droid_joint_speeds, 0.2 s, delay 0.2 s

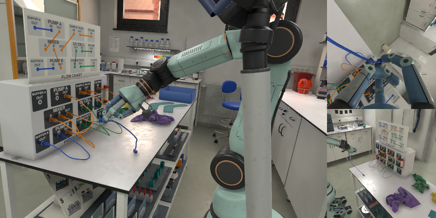R joints 13 -26 129 59 46 -86, 381 66 228, 60 46 -65, 52 39 76, 19, tips 0 29 103, 11 1 142, -12 -2 143. Torso joints 145. Base. Camera 25 657 455, 26 -93 -25, -95 -29 8

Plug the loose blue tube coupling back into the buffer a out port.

[-0.09, 0.21, -0.32, -0.05, 0.55, -0.30, 0.97, 0.000, 0.000, 0.000, 0.000, 0.000, 0.000, 0.000, 0.000, 0.000, 0.000, 0.000, 0.000, 0.00]
